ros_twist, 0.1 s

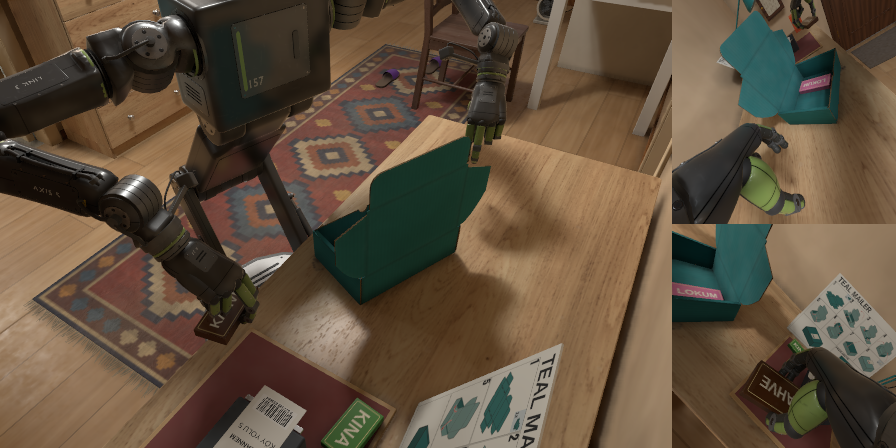R 408 -313 130, 1 -1 -100, 86 52 1, 51, tips 15 12 124, 24 78 125, 6 78 126, -10 42 56, -22 41 51. L 370 325 137, 1 -1 -100, -58 82 -1, 69, tips 15 -5 125, 24 -89 126, 7 -89 126, -10 -40 65, -21 -39 59. Base. Camera 919 -485 752, -59 46 -67, 63 78 -3

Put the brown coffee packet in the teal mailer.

right_twist: {linear: {x: -0.121, y: 0.239, z: 0.000}, angular: {x: 0.02, y: -0.02, z: 0.79}}
right_gripper: {position: 0.036}
right_thumb: {thumb_x: 0.000, thumb_y: 0.000, thumb_z: 0.000}
right_index: {index_x: 0.000, index_y: 0.000, index_z: 0.000}
right_middle: {middle_x: 0.000, middle_y: 0.000, middle_z: 0.000}
right_ring: {ring_x: 0.000, ring_y: 0.000, ring_z: 0.000}
right_little: {little_x: 0.000, little_y: 0.000, little_z: 0.000}
left_twist: {linear: {x: 0.001, y: 0.003, z: -0.002}, angular: {x: 0.00, y: 0.00, z: 0.00}}
left_gripper: {position: 0.069}
left_thumb: {thumb_x: 0.000, thumb_y: 0.000, thumb_z: 0.000}
left_index: {index_x: 0.000, index_y: 0.000, index_z: 0.000}
left_middle: {middle_x: 0.000, middle_y: 0.000, middle_z: 0.000}
left_ring: {ring_x: 0.000, ring_y: 0.000, ring_z: 0.000}
left_little: {little_x: 0.000, little_y: 0.000, little_z: 0.000}
cmd_vel: {linear: {x: 0.000, y: 0.000}, angular: {z: 0.00}}
